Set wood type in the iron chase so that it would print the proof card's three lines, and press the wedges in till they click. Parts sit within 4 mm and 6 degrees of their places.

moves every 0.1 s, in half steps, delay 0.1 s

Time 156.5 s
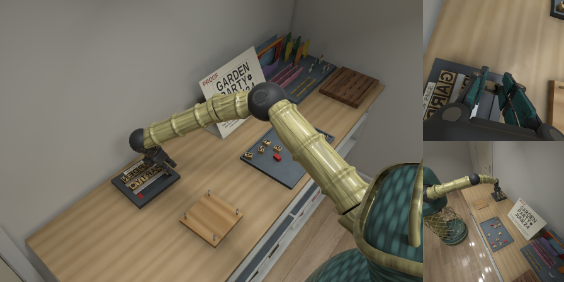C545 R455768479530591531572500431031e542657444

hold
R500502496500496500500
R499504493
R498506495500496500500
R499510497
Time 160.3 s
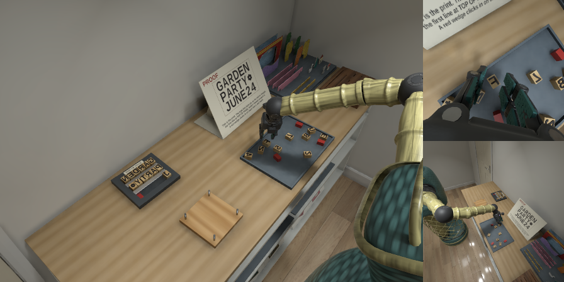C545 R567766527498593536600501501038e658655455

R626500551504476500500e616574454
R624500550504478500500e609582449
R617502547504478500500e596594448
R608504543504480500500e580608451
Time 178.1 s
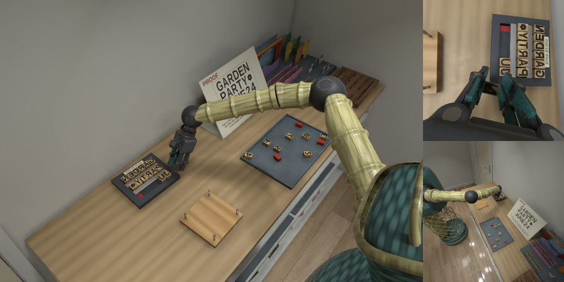C545 R465763475469593478444501583031e593666465

R422512464498480506500
R437516470499484504500
R451514478500486504500
R467512485500490504500
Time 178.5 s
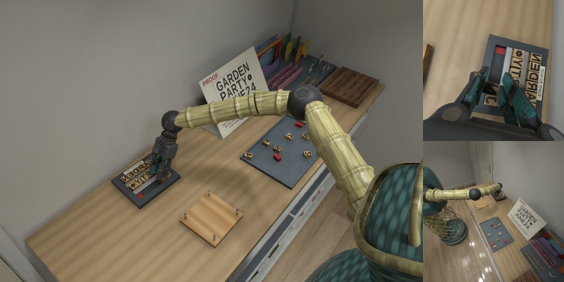C545 R446766467471591471430501571031e576672463

R480508490499494502500
R490506494
hold
R498500499
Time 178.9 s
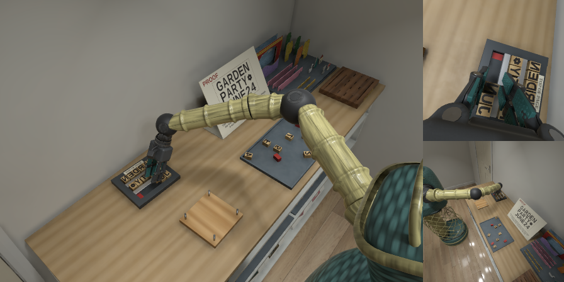C545 R442768465471591469427500569031e571675461

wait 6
R500500500
hold
hold
hold
R501504498500498500500
R501508498
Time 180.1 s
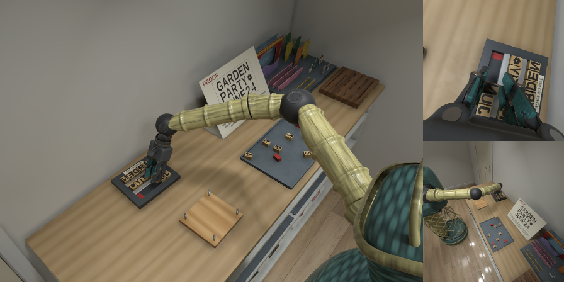C545 R442768465471591469427500569031e571675461

R501516498501498503500
R501522498
R501524498500500500500
R500520500e496516500
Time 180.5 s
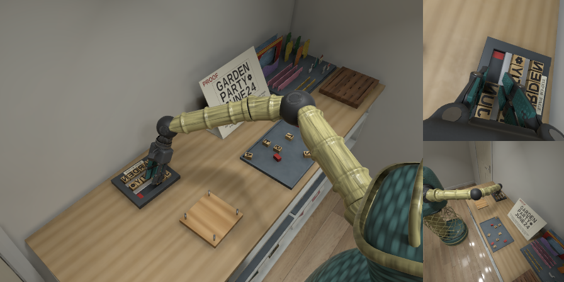C545 R442771465471591469426499568031e571677462

R500514500e497514501
R500510500500500500510e500508500
R499504497500500500507e500506500
R499500497e500502500
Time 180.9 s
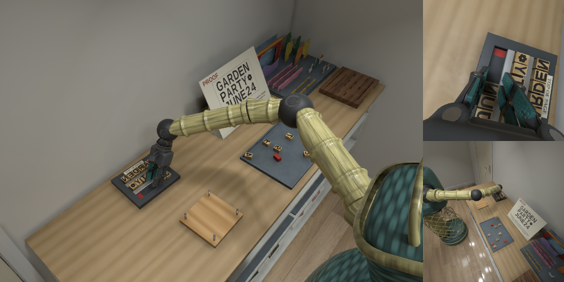C545 R442775465471591469426499568033e570680461

hold
hold
hold
R500492500
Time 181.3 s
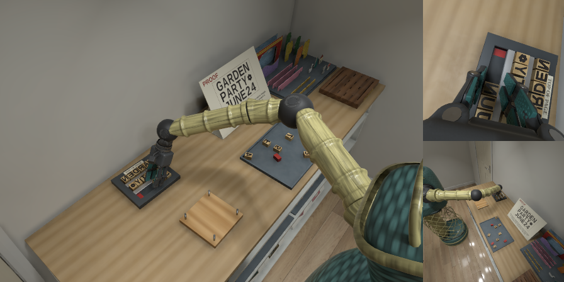C545 R442775465471591469426499568038e570680462

R502482501
R511468504501504498500
R524460510500512494500
R549462522498524488500
